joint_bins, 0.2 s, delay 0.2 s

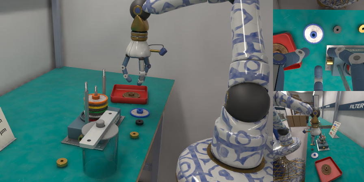R joints 106 33 76 105 -34 70 -62, 335 -311 148, 0 1 -100, 72 69 0, 40, tips 0 -28 147, 24 14 146, -24 14 146. Torso joints 421. Base. Camera 393 639 475, -6 -93 -36, -100 4 5

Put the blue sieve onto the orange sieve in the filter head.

123 136 119 135 116 117 136 73 128 128 128 128 128 128 128 128 128 128 128 128 128
